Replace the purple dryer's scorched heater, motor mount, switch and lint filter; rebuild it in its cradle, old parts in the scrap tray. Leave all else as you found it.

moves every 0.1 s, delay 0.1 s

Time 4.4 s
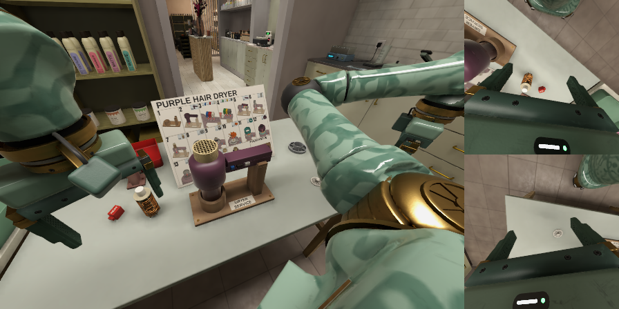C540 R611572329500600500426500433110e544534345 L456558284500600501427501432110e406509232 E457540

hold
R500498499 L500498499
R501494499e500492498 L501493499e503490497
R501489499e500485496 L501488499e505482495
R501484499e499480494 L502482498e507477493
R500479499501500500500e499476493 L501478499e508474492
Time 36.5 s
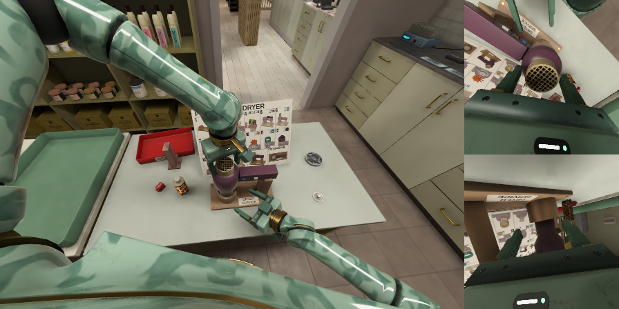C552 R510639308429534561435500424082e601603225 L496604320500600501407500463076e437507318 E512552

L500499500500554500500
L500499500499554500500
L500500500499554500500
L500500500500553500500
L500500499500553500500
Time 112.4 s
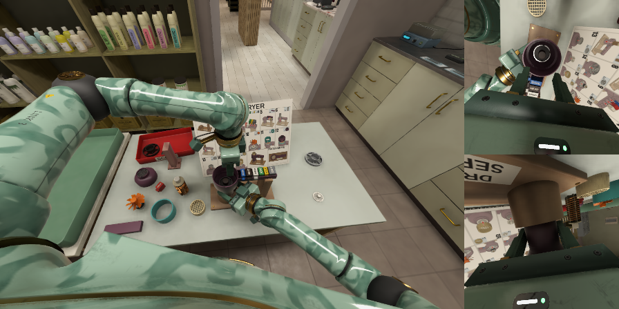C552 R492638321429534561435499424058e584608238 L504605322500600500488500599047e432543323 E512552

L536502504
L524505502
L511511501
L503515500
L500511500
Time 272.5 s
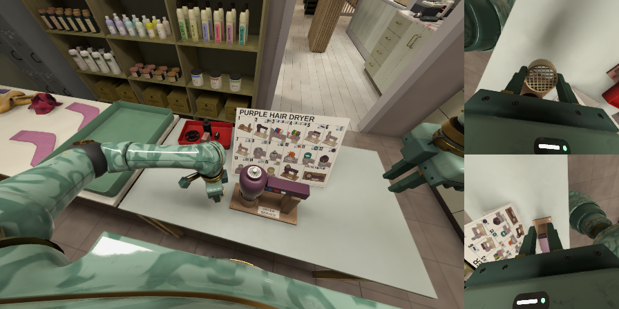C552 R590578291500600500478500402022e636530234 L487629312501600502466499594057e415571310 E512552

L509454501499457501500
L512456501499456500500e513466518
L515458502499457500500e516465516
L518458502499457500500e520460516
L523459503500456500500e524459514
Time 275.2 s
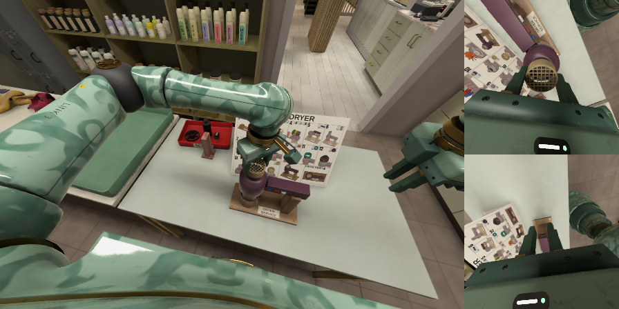C552 R590578291500600500478500402022e636530234 L519599315501600501411501455057e447539323 E512552

L499505500
hold
hold
L500502499
L500505499
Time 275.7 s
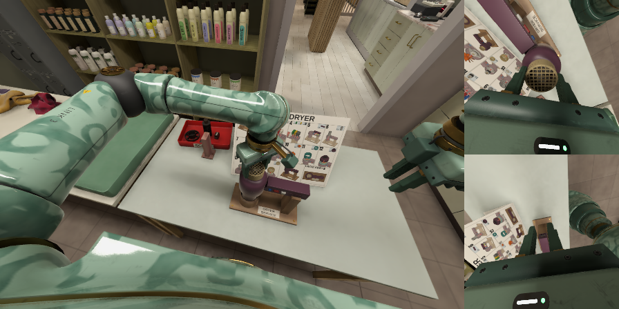C552 R590578291500600500478500402022e636530234 L519602315501600501411502455057e447541323 E512552

hold
hold
hold
L499502500500513499500
L499502500500527499500e498513498
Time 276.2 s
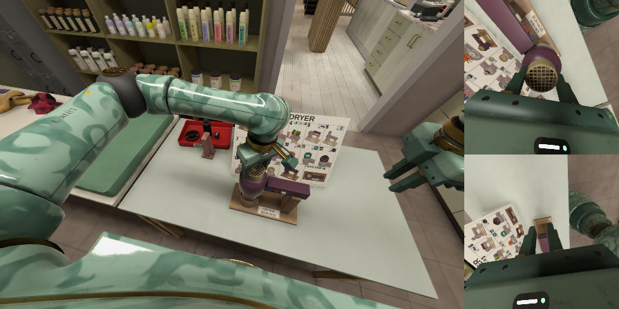C552 R590578291500600500478500402022e636530234 L519603315501600501408501461057e447542323 E512552

L500502500500540499500
L500502500501549499500
L500501500501555499500e499520497
L500501500501557499500
L501501500500556499500
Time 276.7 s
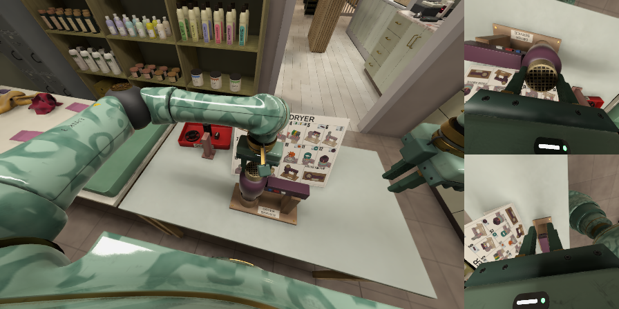C552 R590578291500600500478500402022e636530234 L519603315500600500407500537057e447549322 E512552

L501501499500557499500e500520496
L501501499501557499500
L502501499500557499500
L502501499500557499500e501520494
L502501499501557499500
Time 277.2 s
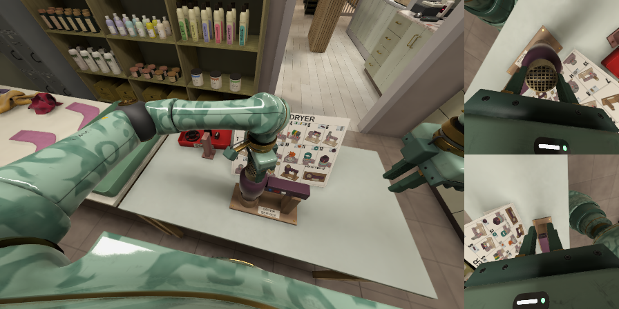C552 R590578291500600500478500402022e637530234 L519603315500600500494500600057e448559320 E512552

L502501498500557499500e502521493
L502501498500557499500
L502501498500557499500
L502501498500557499500e504521490
L502501498500557499500e503516492
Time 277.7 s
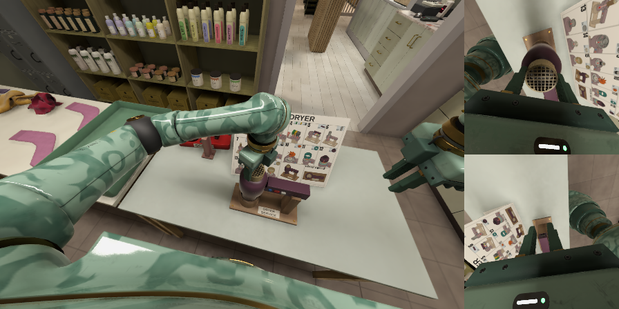C552 R590578291500600500478500402022e637530234 L519603315500600501576500565057e449565317 E512552

L502501498500558499500e501507497
L502501498500558499500
L502501498500557499500e500505498
L501501498500557499500e499502499
L501501498500557499500e499503498
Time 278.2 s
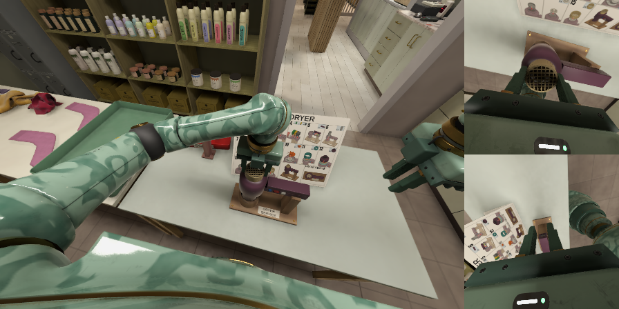C552 R590578291500600500478500402022e636530234 L519604315500600502591501458057e450569316 E512552

L501501499500557499500e499504498
L500501499499557499500e498502499
L500501499500557499500e498502499
L500501499500557499500
L500501499500556499500e500505498
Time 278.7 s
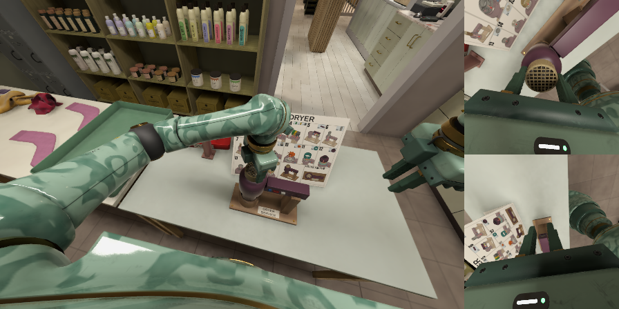C552 R590578291500600500478500402022e636530234 L519604315500600501520501402057e449569316 E512552

L500501499500556499500
L500501499500556500500
L500501499501554500500
L500501500501546499500
L500501500501535499500e504514491
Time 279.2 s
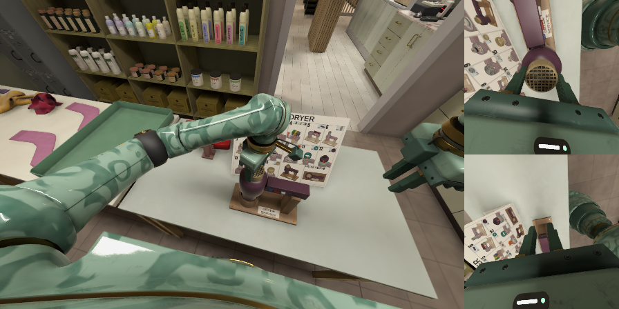C552 R590578291500600500478500402022e636530234 L519604315500600501429501429057e451573314 E512552

L500501500501520499500
hold
hold
L500500500500500499519
L500500500500498499500
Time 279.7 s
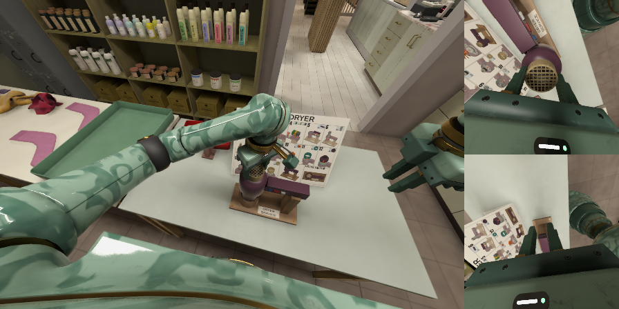C552 R590578291500600500478500402022e636530235 L519604315500600500414500449058e452576312 E512552

L500499500501488499500
L500499500501476499500
L500499500500462500500e496492505
L500500500499453500500
L500500500499449500500
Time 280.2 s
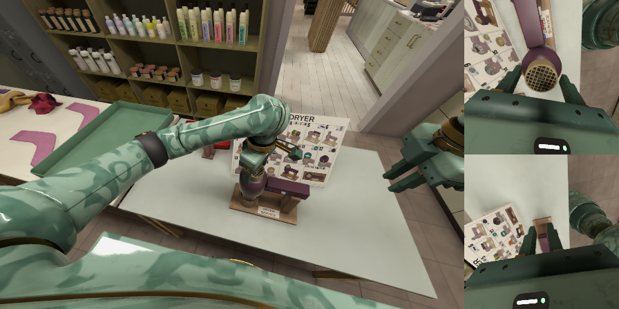C552 R590578291500600500478500402022e636530234 L519604315501600501442501418076e451574313 E512552

L499499500499447500500
L499499500500446500500e495485507
L500499499500446500500
L500500499499446499500
L499500500499446499500
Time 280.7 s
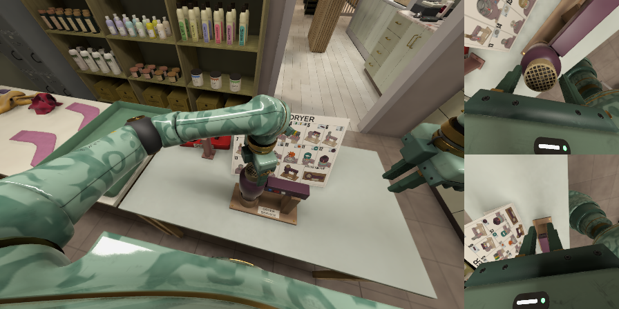C552 R590578291500600500478500402022e636530235 L519604315501600501536501407076e449566317 E512552

L499500500499446500500e498486506
L500499499499446500500
L500499499499445500500
R500499500 L499499500500446500500e499485504
L499500500500446500500
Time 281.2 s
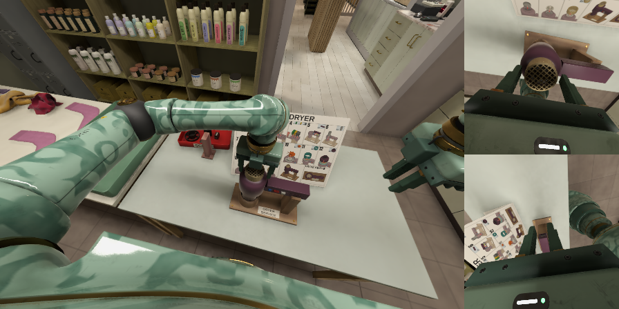C552 R590578291500600500478500402022e636530234 L519604315501600501598499480076e447557321 E512552

L500500499499446500500
L500499500499447500500
L500499500499446500500e500486502
L499500499499446500500
L499500499499449500500
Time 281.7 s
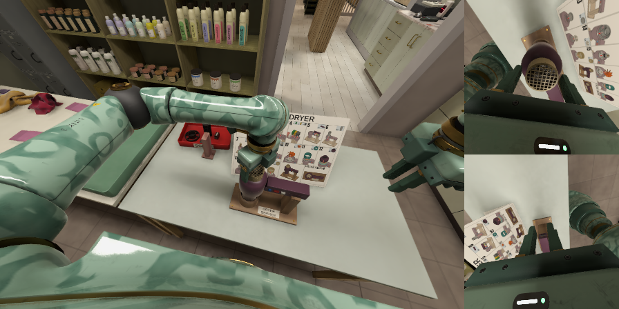C552 R590578291500600500478500402022e636530235 L519604315501600501570499571076e447549322 E512552

L500500500499457500500
L500499500499468500500
L500499499500482500500
L499499499500494500460
L500499499500500500460
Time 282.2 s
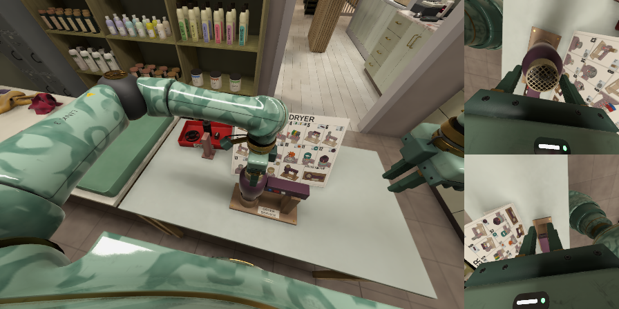C552 R590578291500600500478500402022e636530235 L519604315501600501519499598074e447543323 E512552

L500500500500500500460
L500500500500500500490
L500500499500502500490
L500500499500513500490
L500500499500525500500
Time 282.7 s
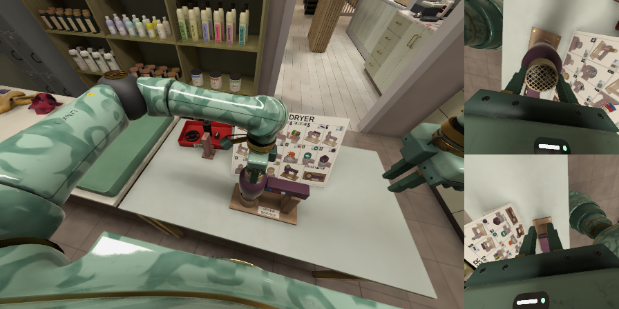C552 R590578291500600500478500402022e636530235 L519604315501600500526500597057e447543323 E512552

L500500499501537500500e500514499
L500500499501547500500
L501500500501551500500
L501500500501550500500
L500500500501543499500
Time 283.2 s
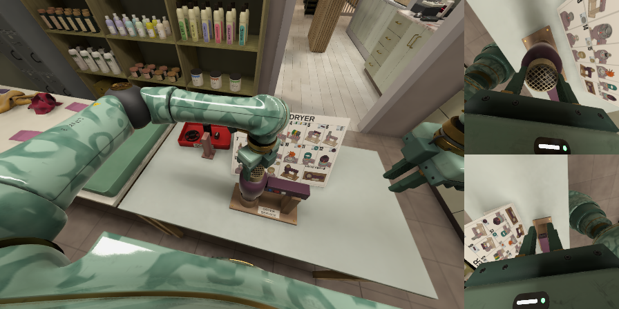C552 R590578291500600500478500402022e636530234 L519604315500600500588500547057e447550322 E512552

L500500499501533499500
L501500500500518499500
hold
hold
hold
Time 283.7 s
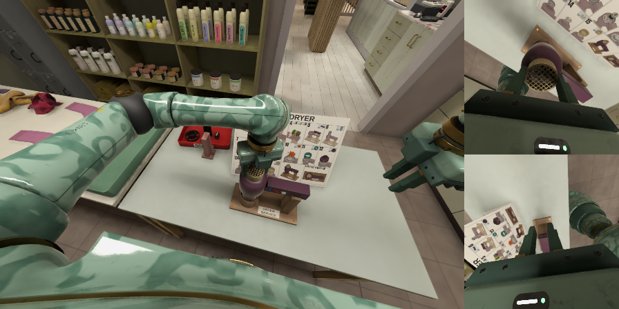C552 R590578291500600500478500402022e636530234 L519604315500600500598500518057e447552322 E512552

L500499499501521499500e498511497
L500500499501542499500
L501500499501552498500
L501500499500549498500
L501499499500531498500
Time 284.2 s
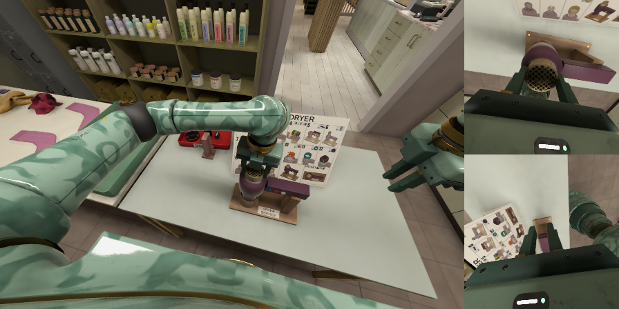C552 R590578291500600500478500402022e636530235 L519604315499600501592501461057e448557320 E512552

L501499499500512498500
hold
hold
L501499499500521498500
L501499499500543498500e500517495
